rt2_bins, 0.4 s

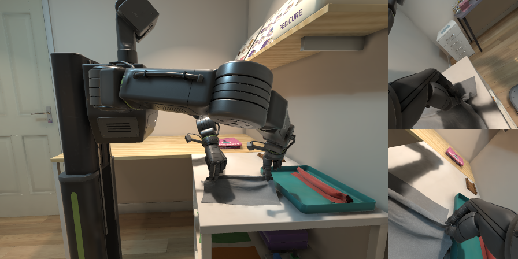R 532 -60 56, 0 0 -100, 31 95 0, 0, tips 15 29 104, 21 38 104, 5 35 104, -9 36 47, -18 35 43. L 336 -58 57, 0 0 -100, -23 97 0, 0, tips 12 -31 105, 20 -37 104, 5 -39 106, -8 -36 47, -18 -35 43. Base. Camera 249 -677 328, 4 99 -15, 100 -4 -2

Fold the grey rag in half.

0 128 129 128 128 128 128 255 128 128 128 128 128 128 128 128 128 128 128 128 128 128 128 129 129 128 128 128 128 255 128 128 128 128 128 128 128 128 128 128 127 128 128 128 128 128 128 128
